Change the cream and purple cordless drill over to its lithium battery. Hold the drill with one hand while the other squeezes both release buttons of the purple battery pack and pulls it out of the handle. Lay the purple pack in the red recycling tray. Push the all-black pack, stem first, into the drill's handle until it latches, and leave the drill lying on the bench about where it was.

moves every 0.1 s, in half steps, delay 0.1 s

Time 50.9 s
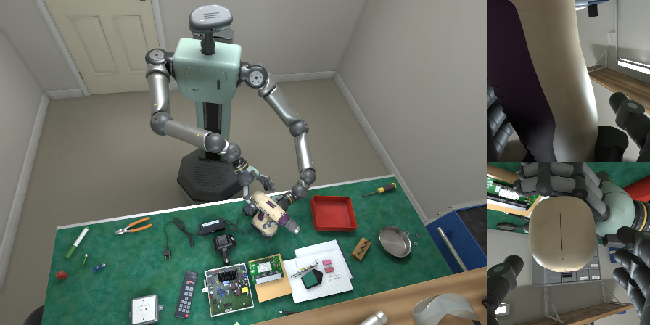C556 R540756379558565451565500576091t500445645i523553647m500553647r477553647e432724448 L537780365416505446552480417082t500551645i523450647m500451647r477451647e595760482

R499498502
hold
R499498502
L499498504
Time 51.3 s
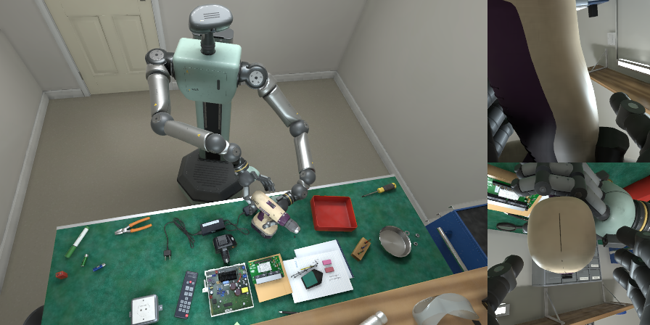C556 R540756379558565451565500576091t500445645i523553647m500553647r477553647e432724448 L537780365416505446552480417082t500551645i523450647m500451647r477450647e595760482

hold
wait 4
R497498501 L500498500
L500500500
hold
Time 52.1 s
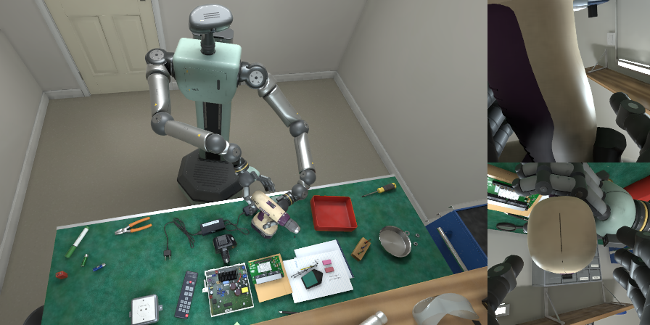C556 R540756379558565451565500576091t500445645i523553647m500553647r477553647e432724448 L538780365416506446552480417082t500551645i523450647m500451647r477450647e595760481

R499498504
hold
L499496504
L502496507
Rt500502500i500499500m500499500r500499500 L509496510t500502500i500499500m500498500r500499500
R499500502t500506500i500497500m500497500r500497500 L521496519t500505500i500496500m500495500r500495500
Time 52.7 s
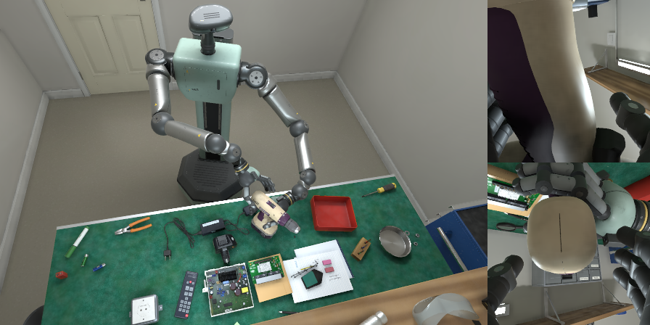C556 R540756379558565451565500576091t500445645i523553647m500553647r477553647e432724448 L538780365416505446552480417083t500551645i523450647m500451647r477450647e596760482

R500502500500502500500t500501500i500499500m500499500r500499500 L532494527t500505500i500495500m500495500
R503506497500504500500t500506500i500497500m500497500r500497500 L545492534
R507510494t500499500i500499500m500499500r500499500 L555494541
R513516488498502499500t500501500i500498500m500498500r500498500 L559494542
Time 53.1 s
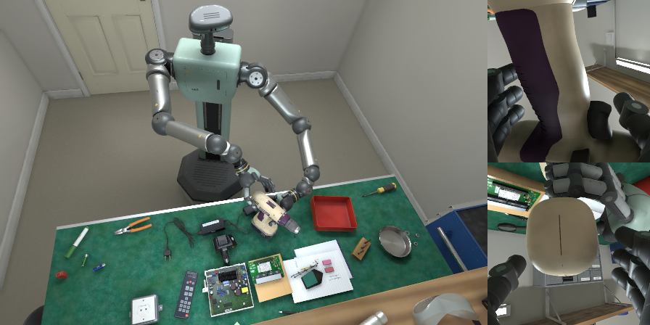C556 R541758378557565450566500575085t500449645i523551647m500551647r477551647e434724448 L547780371416506446552480417092t500555645i523445647m500446647r477446647e601757489

R517522483499504497500t500512500i500493500m500493500r500493500 L561492543
R519524484t500502500i500499500m500499500r500499500 L555492541
R519524484t500512500i500494500m500494500r500494500 L548492538
R516518487t500496500i500499500m500499500r500499500 L534494528
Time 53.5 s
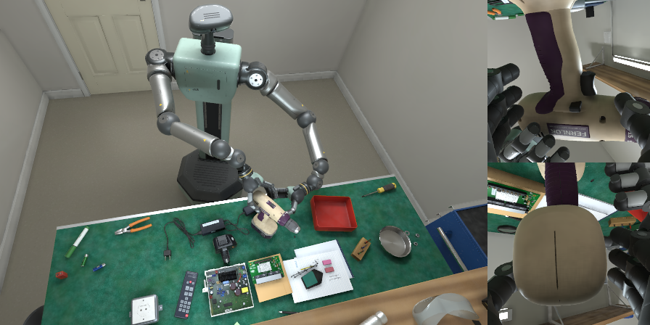C556 R546763374557564449567499574076t500454645i523548647m500548647r477548647e441725450 L561779379416506446552480417092t500556645i523445647m500446647r477446647e607753496

R510510491t500499500i500495500m500495500r500495500 L523496519
R502504494t500499500i500495500m500495500r500495500 L512496513
R500500500t500503500 L503496508
Ri500495500m500495500r500495500
